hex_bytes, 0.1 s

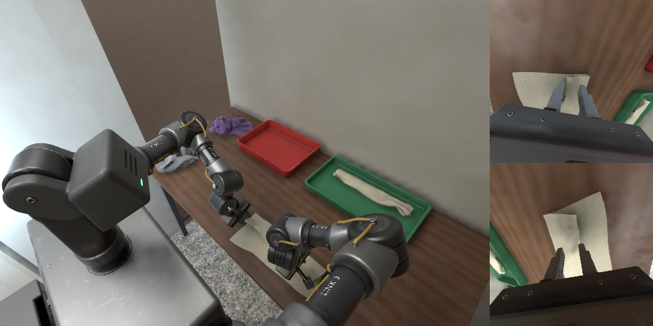R 107 880 406, 29 92 27, -67 40 -63, 28. L -79 879 606, 29 92 27, 67 -40 62, 27. Base. Camera 1755, -6 68 73, 100 9 0

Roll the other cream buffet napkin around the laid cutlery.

7FB7897FD7457FC803B678028777FB8BA7FB7FDB57800800800
